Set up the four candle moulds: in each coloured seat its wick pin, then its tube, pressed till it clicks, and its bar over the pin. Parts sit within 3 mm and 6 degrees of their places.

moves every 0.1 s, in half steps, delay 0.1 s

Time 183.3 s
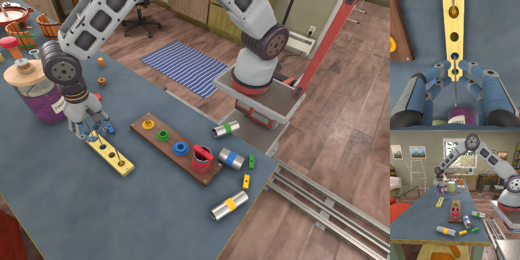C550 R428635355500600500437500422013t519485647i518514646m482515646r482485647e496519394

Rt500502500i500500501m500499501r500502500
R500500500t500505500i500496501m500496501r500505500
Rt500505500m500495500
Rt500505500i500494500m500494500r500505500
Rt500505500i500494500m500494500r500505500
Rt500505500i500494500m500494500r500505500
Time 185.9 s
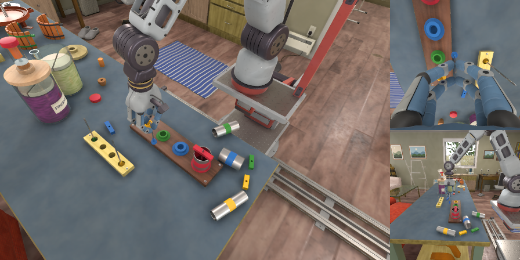C550 R474623356499600500437500422000t519493646i518508647m482506646r482494646e525495400

R586506500
R568510502
R545514502
R528512500
R511508500
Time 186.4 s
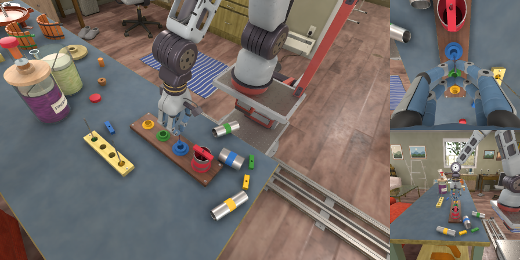C550 R493625356500600501437500422000t519493646i518508647m482506646r482494646e536491401

hold
R500500500
hold
hold
R499502499
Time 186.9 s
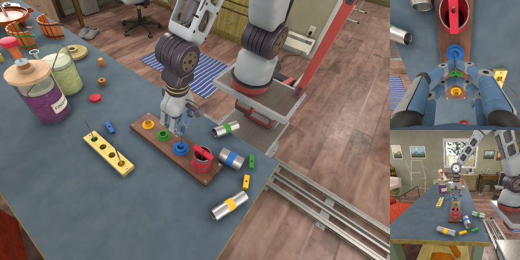C550 R494625356500600500437500422000t519493646i518508647m482506646r482494646e536491401

R499504499
R499504499
R499504499
R499506499
R500506500
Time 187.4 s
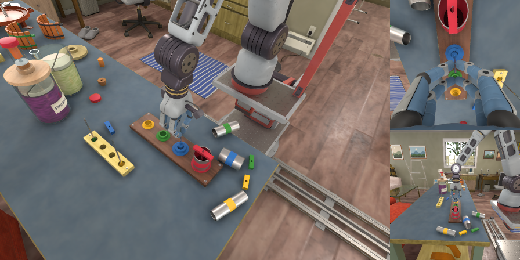C550 R493627356500600500437500422000t519493646i518508647m482506646r482494646e535491400

R500508500
R500510500
R500510500
R500508500
R500508500
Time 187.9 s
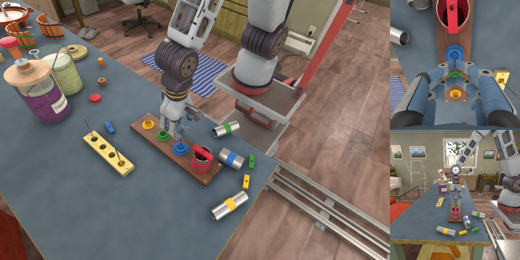C550 R494629356500600500437500422000t519493646i518508647m482506646r482494646e534492399

R500506500
R500504500
hold
hold
hold
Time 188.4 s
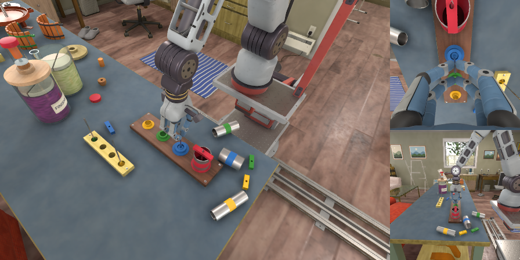C550 R494630356500600500437500422000t519493646i518508647m482506646r482494646e533493398

Rt500502499i500496498m500497499r500503499
Rt500501500i500499500m500499500r500501500
Rt500499500i500501500m500501500r500499500
Ri500501500
Rt500499500i500501500m500501500r500499500
Rt500499500i500501500m500501500r500498500
Rt500495500i500505500m500505500r500495500
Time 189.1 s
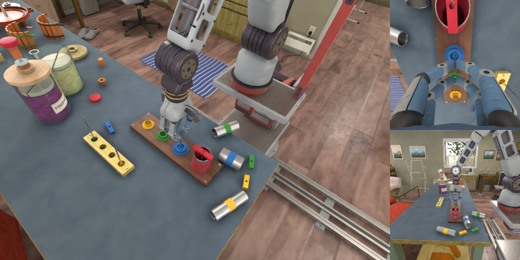C550 R494630356500600500437500422003t519491647i518510647m482508646r482492646e533493398

Rm500505500r500495500
Ri500503499m500505500r500496500
hold
hold
hold
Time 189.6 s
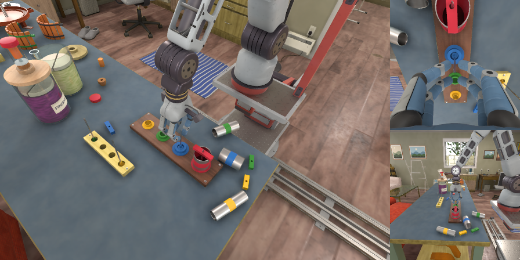C550 R494630356500600500437500422012t519486647i518514646m482513646r482487646e533493398

R500484500r500499500
R500468500
R500452500
R500446500t500498499i500502500m500502500r500498500
R510452498t500495499i500505500m500506500r500495500
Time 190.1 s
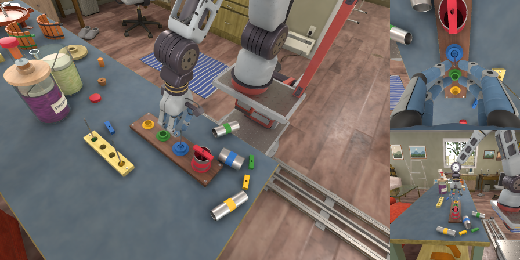C550 R494621356500600500437500422012t519486647i518514646m482514646r482486646e538489403

R525468494503498503500t500492500i500509500m500509500r500491500
R549484487506496506500t500490500i500511500m500511500r500489500
R570496479507496507500t500489500i500512500m500511500r500488500
R589502475509494508500t500489500i500512500m500512500r500488500
R600504472509492511500t500489500i500512500m500512500r500488500
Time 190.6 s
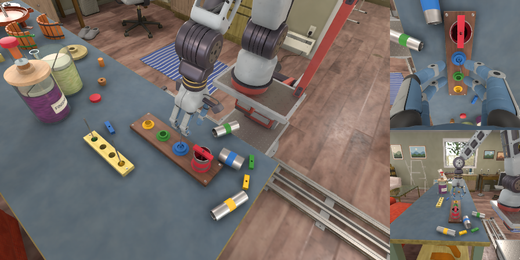C550 R508617352494600505440501420042t518471646i518529646m482528646r482471646e547487404

R607518471510492513500t500491500i500509500m500509500r500491500
R607538471509492511500
R607562471509492511500
R603574472507494513500
R585568476507494510500
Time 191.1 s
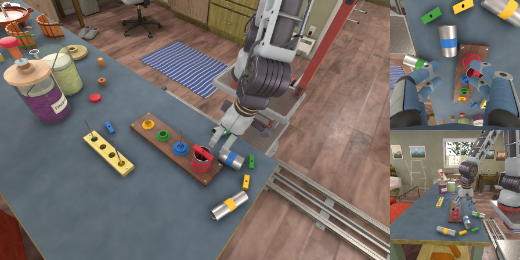C550 R535628345481597513446500416059t518462646i518537646m482537646r482463646e558490391

R561548484503496506500
R531526491
R511510497500500500500
R500500500
hold
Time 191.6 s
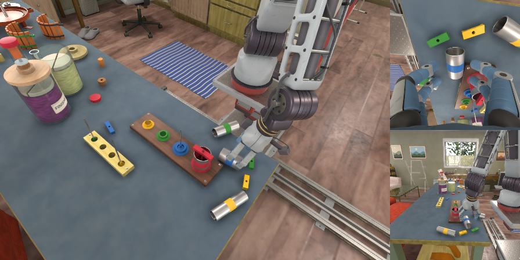C550 R543635343478596514447500415059t518462646i518537646m482537646r482463646e562494383

hold
hold
R500512500
R500526500
R499538499
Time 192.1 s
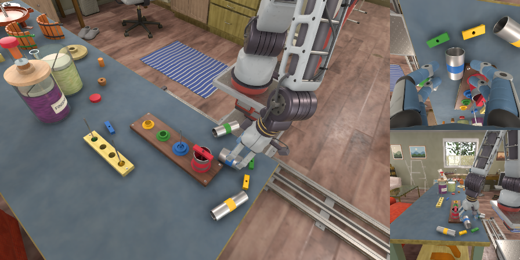C550 R543638343478597514447500415059t518462646i518537646m482537646r482463646e562495381

R499540501
R499540501
R500532500
R500522500
R500512500
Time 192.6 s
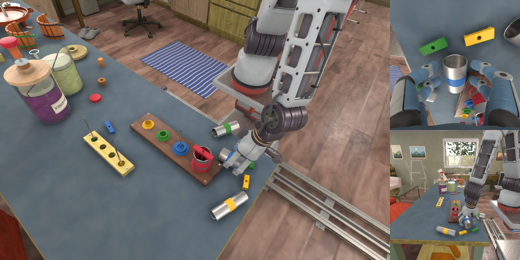C550 R543646343478596514447500415059t518462646i518537646m482537646r482463646e561499374

R500506500
R500502500
hold
Rt500503500i500497500m500497500r500503500
Rt500505500i500495500m500495500r500505500
hold
Rt500505500i500495500m500495500r500505500
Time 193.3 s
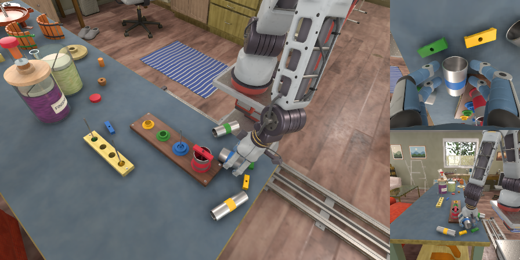C550 R543647343478597514447500415055t518464646i518535646m482535646r482465646e561500373

Rt500505500i500495500m500496500r500505500
Ri500495500m500495500
Rt500504500i500495500m500496500r500504500
Rt500499500i500501500m500496500r500505500
Rt500505499i500492498m500493498r500508498
Rt500516495i500477492m500478493r500522493
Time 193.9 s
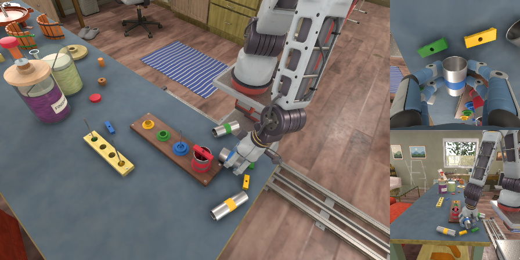C550 R543647343478597514447500415044t518470647i518530647m482529647r482471647e561500373

Rt500526491i500463485m500465486r500535486
Rt500527489i500462483m500462483r500538483
Rm500463484
Rt500526490i500463484
hold
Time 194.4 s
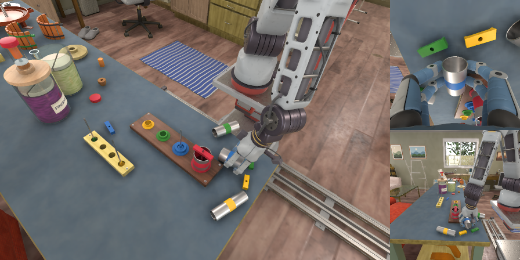C550 R543647343478596514447500415039t519473646i518528646m482527646r482473646e561500373

hold
R500478500
R500452500500500497500
R500422500496500490500
R497402500491500483500
R489390506483500472500
